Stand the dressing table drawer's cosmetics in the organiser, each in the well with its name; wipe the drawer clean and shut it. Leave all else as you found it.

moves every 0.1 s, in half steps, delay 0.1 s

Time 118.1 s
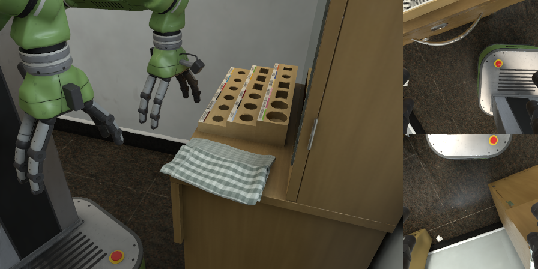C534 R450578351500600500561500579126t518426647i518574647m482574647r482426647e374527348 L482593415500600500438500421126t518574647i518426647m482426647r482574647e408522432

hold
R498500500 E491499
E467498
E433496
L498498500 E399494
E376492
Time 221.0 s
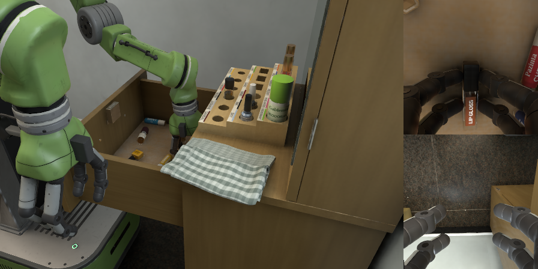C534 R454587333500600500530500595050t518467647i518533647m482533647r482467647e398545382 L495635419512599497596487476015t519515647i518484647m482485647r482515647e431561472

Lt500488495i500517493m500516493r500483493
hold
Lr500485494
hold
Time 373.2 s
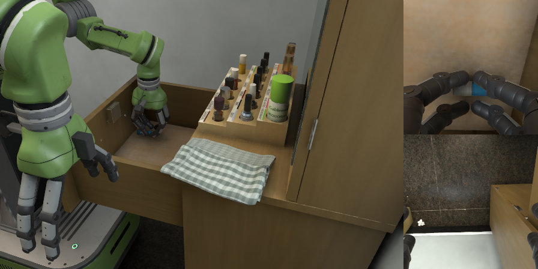C534 R455586333500600500530500595126t519426646i518574647m482574646r482426647e398542382 L463631449496600505403495524000t518508644i518493643m482493643r482506643e406564495

L500466500t500507503i500492504m500492504r500508504
L499482503
Lr500507503
hold
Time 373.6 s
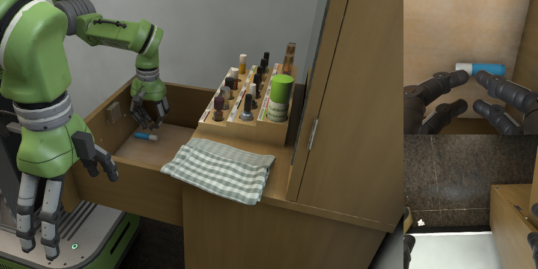C534 R455586333500600500530500595126t519426646i518574647m482574646r482426647e398542382 L463625448496600505403495524008t518513646i518488646m482488646r482512646e407562495

Lm500499500
hold
hold
hold
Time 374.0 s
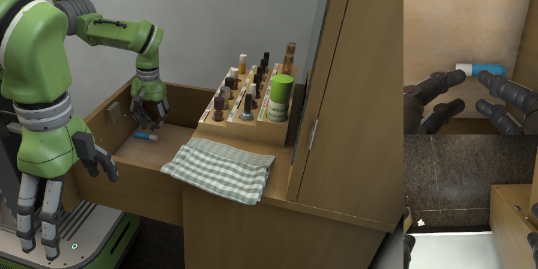C534 R455586333500600500530500595126t519426646i518574647m482574646r482426647e398542382 L463625448496600505403495524011t518514647i518487646m482486646r482514647e407562495

hold
R518496498498498501500t500504500i500497500m500497500r500503500 L508478500500504500500
R538492501496494501500t500509500i500492500m500491500r500508500 L517454501503512501500
R553486521490478503500t500512500i500488500m500488500r500512500 L530426503507528502500
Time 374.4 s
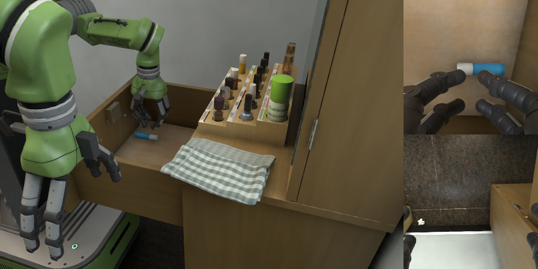C534 R459586332499600499528501596124t519430647i518570647m482570647r482430647e401541380 L465621448496600505404494528012t518514647i518487646m482486646r482514647e408561494

R556482545485462505500t500511500i500489500m500488500r500511500 L540410508509542503500e538482469
R539482570482450508500t500508500i500489500m500489500r500511500 L554406519508554504500e544476467
R514484584483446512500t500506500i500489500m500488500r500511500 L564414530506558506500
R496492594483444514500t500505500i500489500m500488500r500511500 L573430544504556507500
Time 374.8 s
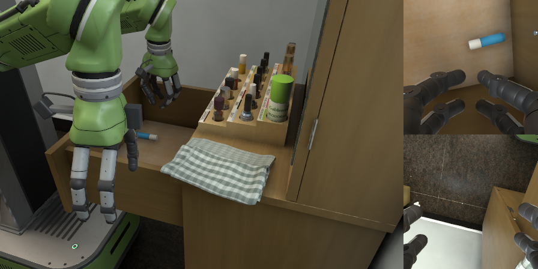C534 R467583342496599488501512599100t519442647i518558647m482557647r482442647e404540384 L474605451496599511417491554012t518514647i518486646m482486646r482514647e414558489

R490498595486442515500t500505500i500489500m500488500r500511500 L579446557502554506500
R493504597488442516500t500507500i500489500m500488500r500511500 L580458567497554505500
R493510599491442518500t500508500i500489500m500488500r500511500 L578466574495556506500
R496518600493442519500t500509500i500488500m500488500r500511500 L573472580495556504500
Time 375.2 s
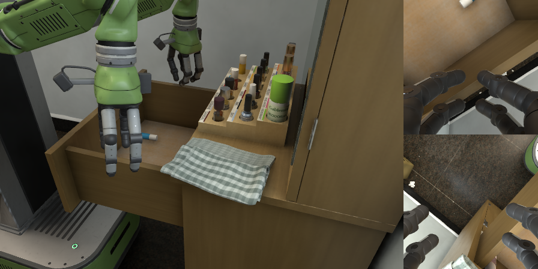C534 R465583362493597476459520589079t519449647i518544647m482542647r482456647e397539394 L490594463496599512445488582012t518514647i518486646m482486646r482514647e424554486

R498524599498442520500t500509500i500488500m500488500r500512500 L571476585492556502500
R502530598500442519500t500509500i500488500m500488500r500512500 L564478589492556500500
R503532597502442518500t500509500i500488500m500488500r500512500 L560480592492558500500
R504534593506442519500t500512500i500489500m500495500r500512500 L553482596492558500500
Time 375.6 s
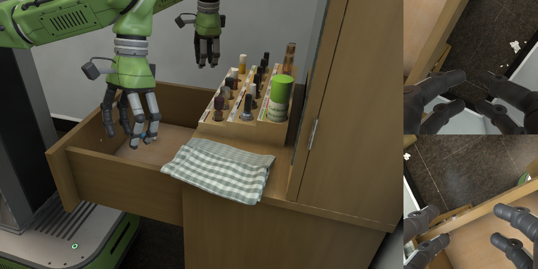C534 R465589384492595469420513559051t519462647i518529647m482526647r482471647e394539401 L506589483498600506488494599012t518514647i518486646m482486646r482514647e436552490

R503536589508442518500t500512500i500494500m500495500r500506500 L544484599491558499500
R504536585510442518500t500512500i500496500m500497500r500505500 L522488598493552498500
R503536583510442518500t500502499i500495499m500494499r500505499 L501490590495542497500
R504534578511442515500t500507498i500486496m500486496r500514496 L482492564497526497500
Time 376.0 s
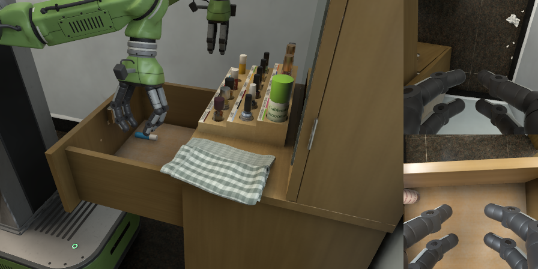C534 R467595401491595470404500527032t519475647i518522647m482522647r482478647e396539403 L512587501499600501521499598012t518514647i518486646m482486646r482514647e441552495

R500532573513442515500t500504500i500499500m500499500r500500499 L474496538499512498500
R498530568512442513500t500508499i500493498m500493498r500507498 L481498514
R497528564512442513500t500501501i500507502m500507502r500493502 L492498502
R496526562512440513500i500505501
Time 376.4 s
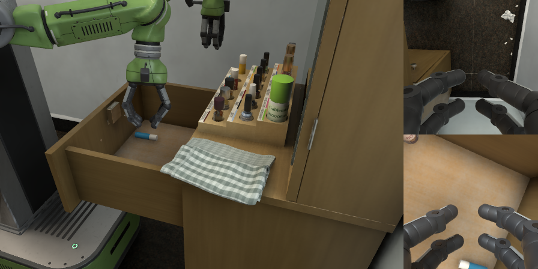C534 R467602416493596473402488484019t519480646i518515645m482515645r482485645e398540407 L509586508500600500530500596012t518514647i518486646m482486646r482514647e438552498

R496526560512440513500 L497500499500500500500
R493524559514442510500
R490526556514442510500r500499500 L497498499
R492528553513440508500
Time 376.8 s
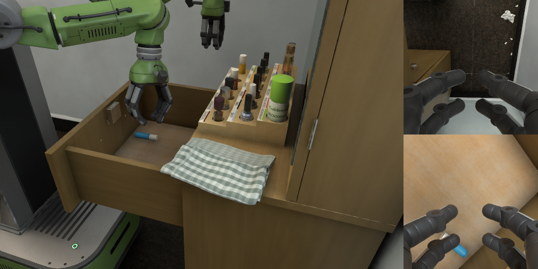C534 R466608429494597478419482444026t519479647i518520646m482521647r482479647e400541410 L509586508500600500530500596012t518514647i518486646m482486646r482514647e438552498

R492532553511440509500
R492536553511440507500
R491544551513442507500
R493554544512450505500
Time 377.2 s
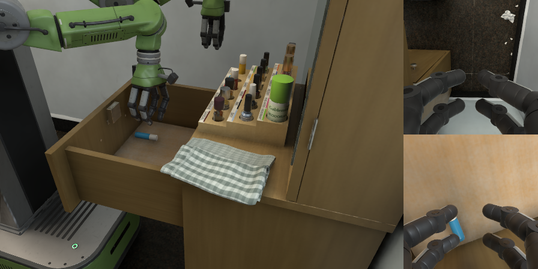C534 R464615440496598483452483414026t519479647i518521646m482521647r482479647e401543413 L509586508500600500530500596012t518514647i518486646m482486646r482514647e438552498

R494560535509460503500
R499550523506476500500
R499536511504490499500
R501518502502498499500
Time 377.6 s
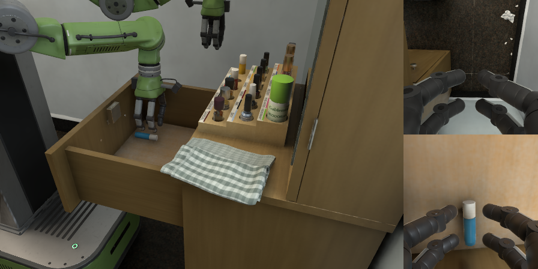C534 R464626447497599487475486404026t519479647i518521646m482521647r482479647e402546415 L509586508500600500530500596012t518514647i518486646m482486646r482514647e438552498

hold
hold
hold
hold
hold
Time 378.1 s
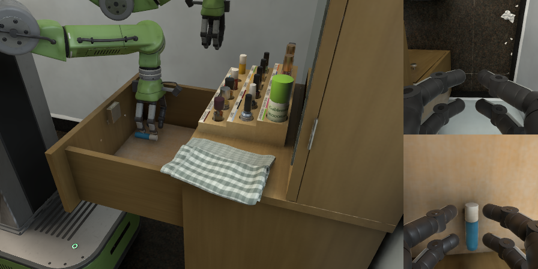C534 R464628447497599487475487404026t519479647i518521646m482521647r482479647e403547416 L509586508500600500530500596012t518514647i518486646m482486646r482514647e438552498

R499500496
hold
L497496497
hold
L497498499
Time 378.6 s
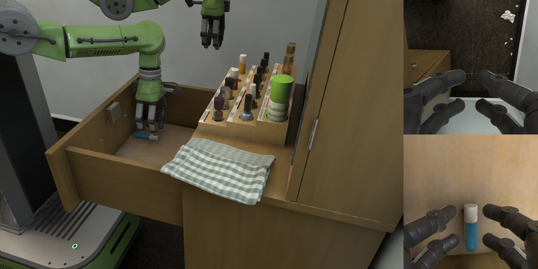C534 R464628447497599487475487404026t519479647i518521646m482521647r482479647e403547415 L509586508500600500529500596012t518514647i518486646m482486646r482514647e438552498

R497500499
R496508499
R491516499500502500500
R491522499
R491524497499502498500
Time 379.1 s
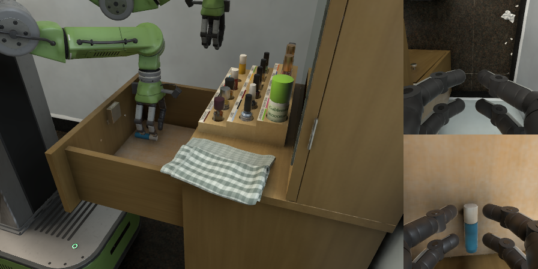C534 R463630447497599487474487404026t519479647i518521646m482521647r482479647e402547415 L509586508500600500530500596012t518514647i518486646m482486646r482514647e438552498

R491522499
R491518499
R494510500
hold
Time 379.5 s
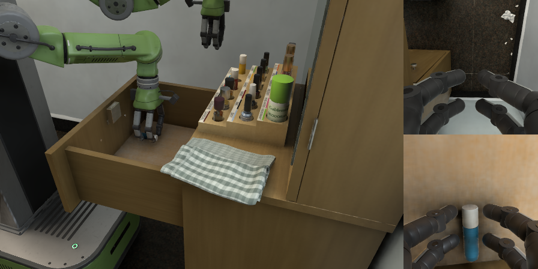C534 R462635447497599487474486405026t519479647i518521646m482521647r482479646e402549415 L509586508500600500530500596012t518514647i518486646m482486646r482514647e438552498

hold
Rt500504500i500495500m500495500r500504500
hold
Rt500504500i500495500m500495500
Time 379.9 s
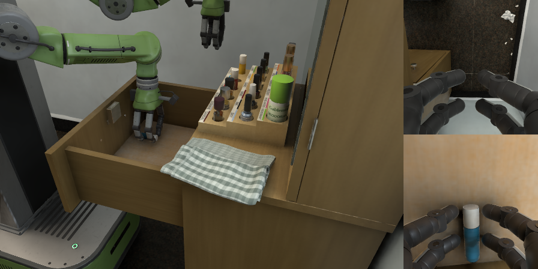C534 R462635447497599487473487404022t519481646i518519647m482519647r482481646e402549415 L509586508500600500530500596012t518514647i518486646m482486646r482514647e438552498

Rt500504500i500495500m500495500r500504500
Rt500504500i500495500m500495500r500504500
Rt500502501i500499500m500495500
Rt500503499i500494498m500494498r500504499
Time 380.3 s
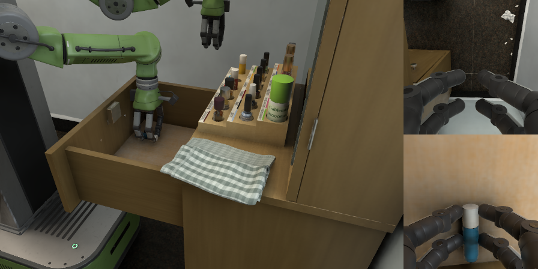C534 R462635447497599487474487404014t519485647i518515647m482515647r482484646e402549415 L509586508500600500530500596012t518514647i518486646m482486646r482514647e438552498

Rt500507497i500487495m500488495r500510496
Rt500511495i500482492m500483492r500516493
R497500499500502500500
Ri500484493
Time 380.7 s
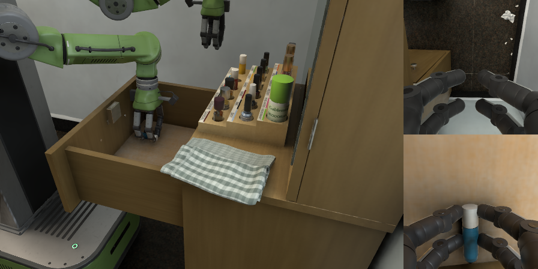C534 R462635447497599487473487404012t519486646i518514646m482513647r482485646e402549415 L509586508500600500530500596012t518514647i518486646m482486646r482514647e438552498

Ri500485494m500485493
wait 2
R506482494
R518460490501500496500
R532432488500500485500
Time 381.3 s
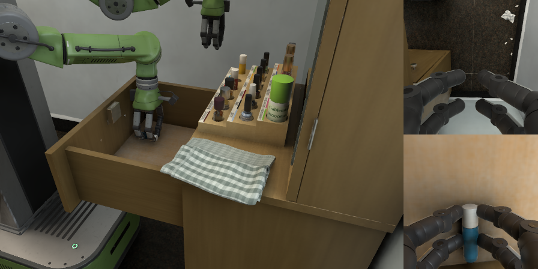C534 R462634446497599487473487405012t519486646i518513646m482513646r482485646e402549415 L509586508500600500530500596012t518514647i518486646m482486646r482514647e438552498

R537416484499498475500
R541406483498500461500
R539404484497500451500
R537406484495502443500
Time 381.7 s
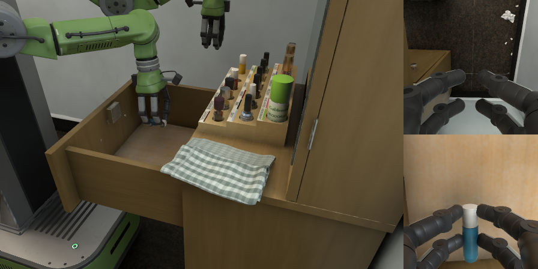C534 R470618444514598487471492405012t519486646i518513646m482513646r482485646e396547411 L509586508500600500530500596012t518514647i518486646m482486646r482514647e438551498

R538408486495502439500
R540410487494504435500
R546414487494506433500
R555420489492506433500
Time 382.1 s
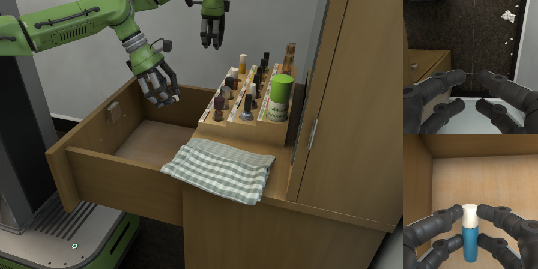C534 R480598440553583484468502405012t519486646i518513646m482513646r482485646e384548405 L509586508500600500530500596012t518514647i518486646m482486646r482514647e438551498

R565424492488506435500
R573430498484506436500
R579438504481504439500
R586450515475502441500
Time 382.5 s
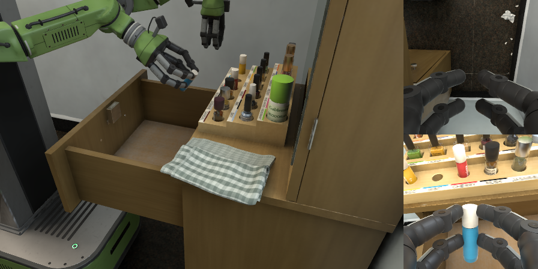C534 R496580438585546474466509406012t519486646i518513646m482513646r482485646e385552406 L509586508500600500530500596012t518514647i518486646m482486646r482514647e438552498

R591462522470500444500
R589480524470496453500
R582498520477494465500
R561510512487496479500
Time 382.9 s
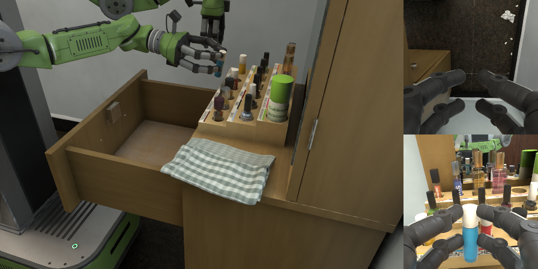C534 R513573442594511469468503405012t519486646i518513646m482513646r482485646e394555413 L509586508500600500530500596012t518514647i518486646m482486646r482514647e438552498

R538512507495496491500
R517508501497498497500
hold
hold
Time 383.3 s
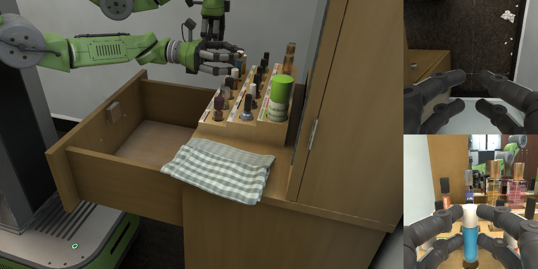C534 R522575443595500470470500405012t519486646i518513646m482513646r482485646e402555418 L509586508500600500530500596012t518514647i518486646m482486646r482514647e438552498

hold
hold
R498504501
R498508501
R498510501
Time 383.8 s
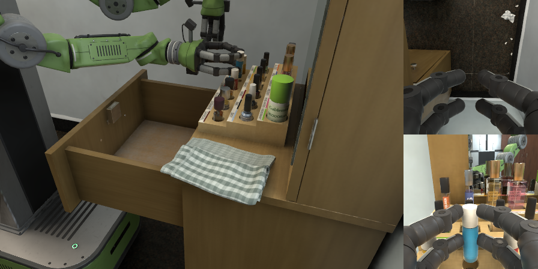C534 R522575444595500470470500405012t519486646i518513646m482513646r482485646e402555418 L509586508500600500530500596012t518514647i518486646m482486646r482514647e438552498

R498510501
R498512501t500511495i500486494m500486494r500516493
R497510499
R497510499
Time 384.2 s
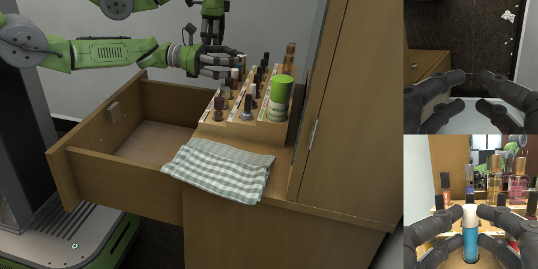C534 R522578444595500470470500405011t519486646i518513646m482513646r482485646e403555419 L509586508500600500530500596012t518514647i518486646m482486646r482514647e438552498

R497510499
R497510499
R497510499
R497508499
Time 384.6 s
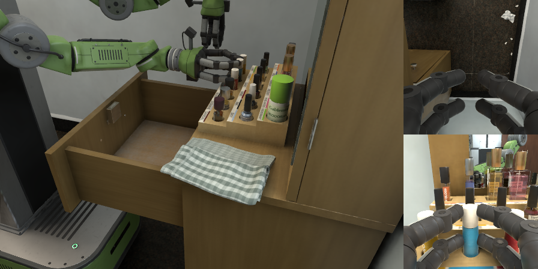C534 R522580444595500470470500405011t519486646i518513646m482513646r482485646e404555419 L509586508500600500530500596012t518514647i518486646m482486646r482514647e438552498

R497504499
hold
hold
Rt500508497i500488496m500489496r500513495
Rt500503499i500495499m500496499r500505499
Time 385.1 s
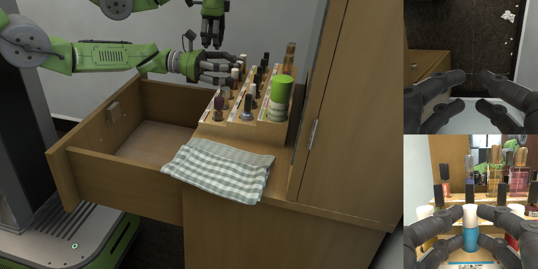C534 R522581444595500470470500405011t519486646i518513646m482513646r482485646e404556419 L509586508500600500530500596012t518514647i518486646m482486646r482514647e438551498

Rt500499500i500501500m500501500r500499500
Rt500499500
Rt500498500i500502500m500501500r500498500
Rt500498500i500502500m500502500r500498500
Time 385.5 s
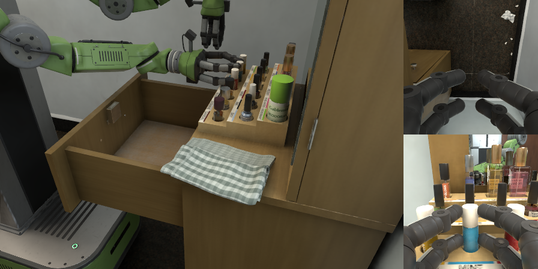C534 R522581444595500470470500405015t519484646i518515647m482515647r482484646e404556419 L509586508500600500530500596012t518514647i518486646m482486646r482514647e438552498

Rt500497500i500503500m500503500r500497500
Rt500498500
hold
hold
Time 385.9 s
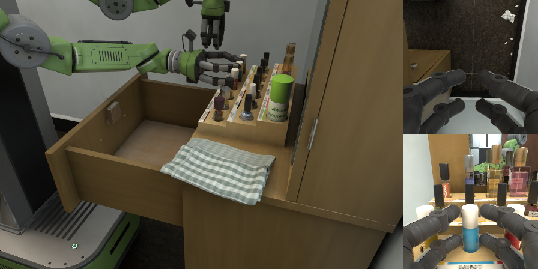C534 R522581444595500470470500405021t519481646i518518647m482518647r482481646e404556419 L509586508500600500530500596012t518514647i518486646m482486646r482514647e438552498

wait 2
R482488502t500496500i500505500m500505500r500496500
R461480502503500501500t500493500i500507500m500508500r500493500
R435486481506502505500r500494500
R423498455509504508500i500504500
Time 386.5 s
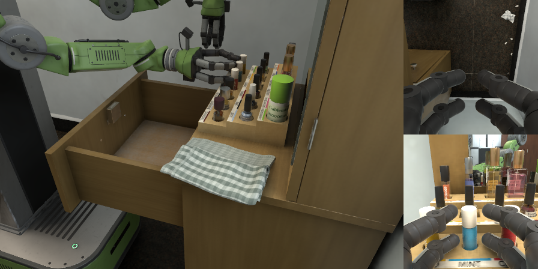C534 R519580444595501470470500405028t519478646i518522647m482522647r482478646e401556418 L509586508500600500530500596012t518514647i518486646m482486646r482514647e438551498

R421518437516510516500
R430534430522516524500
R440548429527522531500
R450554428525526534500
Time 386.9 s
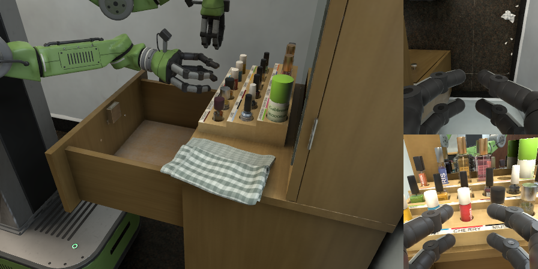C534 R503583433593515466464507407035t519474646i518526647m482526647r482474646e387557407 L509586508500600500530500596012t518514647i518486646m482486646r482514647e438551498

R454556426523532535500
R455556424518536532500
R460558420511542528500
R468560418505546523500
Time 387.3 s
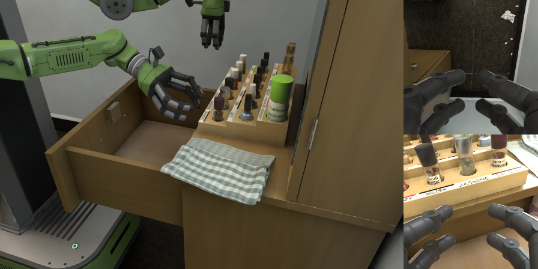C534 R493595418577542453444510418035t519474646i518526647m482526647r482474646e383556403 L509586508500600500530500596012t518514647i518486646m482486646r482514647e438551498

R482562417499550517500
R495562418495550512500
R508556420494542506500
R517546428495532504500
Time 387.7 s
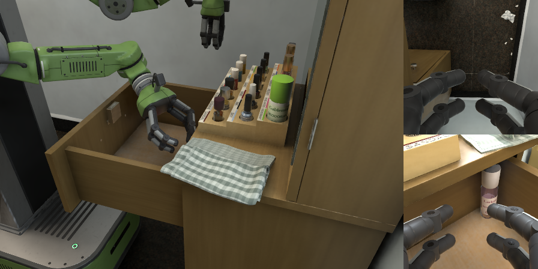C534 R489608400552551432420503441035t519474646i518526647m482526647r482474646e391556407 L509586508500600500530500596012t518514647i518486646m482486646r482514647e438552498

R520530443496520501500
R515516462
R506506479 L497498499
hold
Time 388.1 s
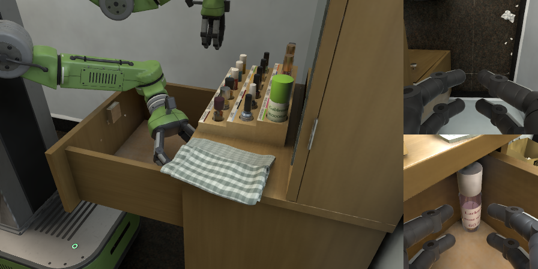C534 R492616388540550423411500454035t519474646i518526647m482526647r482474646e400556409 L509586508500600500530500596012t518514647i518486646m482486646r482514647e438552498

hold
hold
R503498491
R509498482
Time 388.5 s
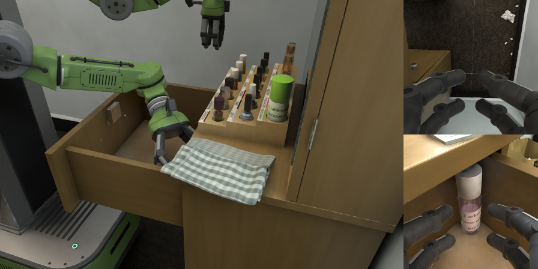C534 R492616387540550423411500454035t519474646i518526647m482526647r482474646e400556409 L509586508500600500530500596012t518514647i518486646m482486646r482514647e438552498

R512500477
R511500476
R509498476
R510498480
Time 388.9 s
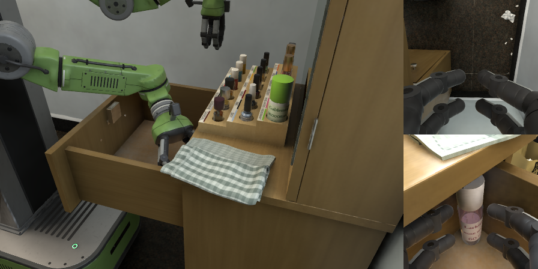C534 R495616383540550423411500454035t519474646i518526647m482526647r482474646e402556408 L509586508500600500530500596012t518514647i518486646m482486646r482514647e438552498

R505498488
R501498496
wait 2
Rt500505500i500495500m500495500r500505500
hold
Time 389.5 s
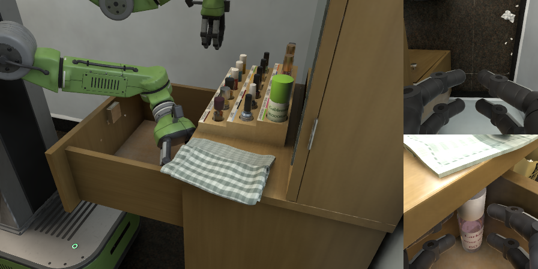C534 R496616381540550423411500454035t519474646i518526647m482526647r482474646e402556408 L509586508500600500530500596012t518514647i518486646m482486646r482514647e438552498

Rt500505500i500495500m500495500
Rt500505500i500494500m500495500r500505500
Rt500505500i500494500m500495500
Rt500499500i500499500m500495500r500504500
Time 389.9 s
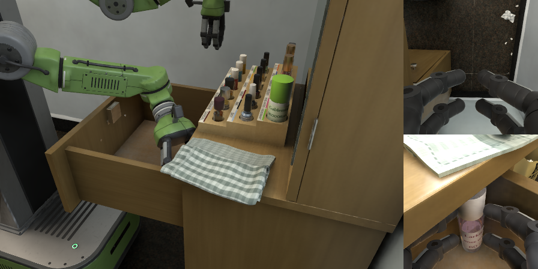C534 R496616381540550423411500454024t519480647i518521647m482520647r482480646e402556408 L509586508500600500530500596012t518514647i518486646m482486646r482514647e438552498

Rt500499500m500494500r500505500
Rm500495500
Rm500494500r500505500
Rm500494499r500505500
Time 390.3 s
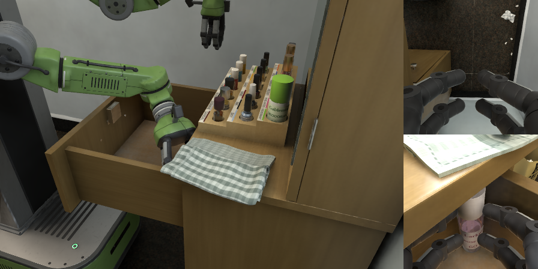C534 R496616381540550423411500454026t519479647i518521647m482513647r482485646e402556408 L509586508500600500530500596012t518514647i518486646m482486646r482514647e438552498

Rm500494499r500505500
Rm500495500r500505500
Rm500496500r500505500
Rm500496500r500505500
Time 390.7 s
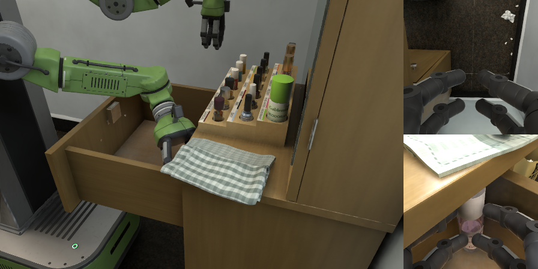C534 R496616381540550423411500454026t519479647i518521647m482508646r482490647e402556408 L509586508500600500530500596012t518514647i518486646m482486646r482514647e438552498

Rt500502499i500498499m500499500r500503500
Rt500507497i500490496m500492496r500508496
Ri500489497
Rt500507498i500489497m500491496r500508496
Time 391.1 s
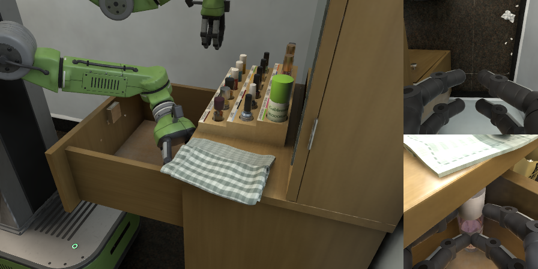C534 R496616381540550423411500454023t519480646i518519647m482506647r482493647e402556408 L509586508500600500530500596012t518514647i518486646m482486646r482514647e438552498

Rt500508498i500488497m500490496r500509496
Rt500509498i500487496m500489495r500510495
Rt500510497i500486495m500488494r500512494
Rt500511496i500484494m500486493r500513493
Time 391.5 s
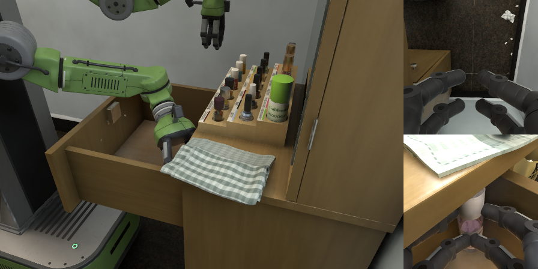C534 R496616381540550423411500454021t519481646i518518647m482505646r482493646e402556408 L509586508500600500530500596012t518514647i518486646m482486646r482514647e438552498

R498494501t500512496i500483494m500485493r500515493
R493490504i500482493m500484492
R481490514t500513495i500480492m500483491r500517492
R470494524500502500500
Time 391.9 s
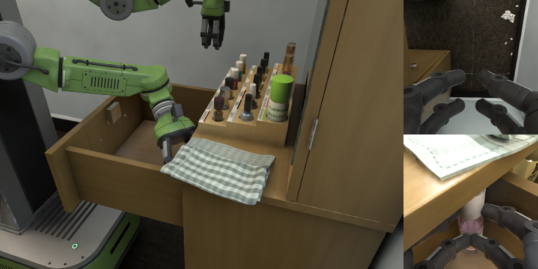C534 R496615381540550423411500454021t519481647i518518647m482504646r482494646e402556408 L509586508500600500530500596012t518514647i518486646m482486646r482514647e438552498

R462496533500504500500t500514495m500482491r500518491
R461498535500508500500t500516494i500477490m500480489r500520489
R459500536500510500500t500517493i500476489m500478488r500522488
R461498537500512500500t500518493i500474488m500477487r500523487
